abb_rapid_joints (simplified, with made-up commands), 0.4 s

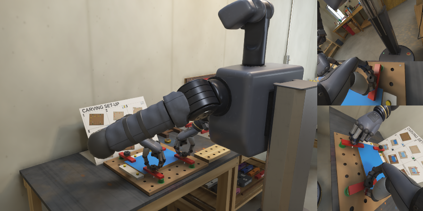R joints 39 37 -68 119 38 -62 20, 415 -27 55, 0 0 -100, 60 80 0, 25, tips 14 27 124, 24 66 125, 5 66 125, -10 42 56, -22 41 51. L joints 49 48 -67 100 99 -84 -89, 390 173 55, 0 0 -100, 69 73 0, 25, tips 15 -26 124, 24 -66 125, 6 -67 125, -10 -42 56, -22 -41 51. Torso joints 790. Base. Camera -507 762 628, 79 -55 -26, -57 -82 0
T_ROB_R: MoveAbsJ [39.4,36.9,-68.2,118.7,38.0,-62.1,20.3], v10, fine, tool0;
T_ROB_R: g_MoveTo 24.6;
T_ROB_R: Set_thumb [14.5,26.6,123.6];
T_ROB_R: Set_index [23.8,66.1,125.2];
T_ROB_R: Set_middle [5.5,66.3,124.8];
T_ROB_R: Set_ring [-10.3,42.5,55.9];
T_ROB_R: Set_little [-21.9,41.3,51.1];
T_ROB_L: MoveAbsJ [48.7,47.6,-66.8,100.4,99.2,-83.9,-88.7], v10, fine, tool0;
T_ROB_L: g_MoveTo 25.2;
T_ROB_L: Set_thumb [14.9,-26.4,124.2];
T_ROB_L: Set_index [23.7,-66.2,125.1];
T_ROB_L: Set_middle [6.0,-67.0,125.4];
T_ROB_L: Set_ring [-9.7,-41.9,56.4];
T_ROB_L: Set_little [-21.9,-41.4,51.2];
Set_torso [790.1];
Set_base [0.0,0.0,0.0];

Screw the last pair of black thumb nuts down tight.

T_ROB_R: MoveAbsJ [28.7,24.8,-64.4,122.4,5.8,-90.6,59.2], v150, fine, tool0;
T_ROB_R: g_MoveTo 10.2;
T_ROB_R: Set_thumb [18.5,44.1,118.7];
T_ROB_R: Set_index [22.3,56.3,122.5];
T_ROB_R: Set_middle [6.2,57.5,121.4];
T_ROB_R: Set_ring [-10.5,42.6,55.5];
T_ROB_R: Set_little [-21.6,41.7,51.2];
T_ROB_L: MoveAbsJ [59.4,37.0,-79.6,94.6,97.0,-102.6,-119.1], v150, fine, tool0;
T_ROB_L: g_MoveTo 10.1;
T_ROB_L: Set_thumb [16.2,-45.8,118.2];
T_ROB_L: Set_index [22.7,-58.7,122.2];
T_ROB_L: Set_middle [6.0,-57.0,121.3];
T_ROB_L: Set_ring [-10.8,-42.8,55.6];
T_ROB_L: Set_little [-21.5,-41.4,51.1];
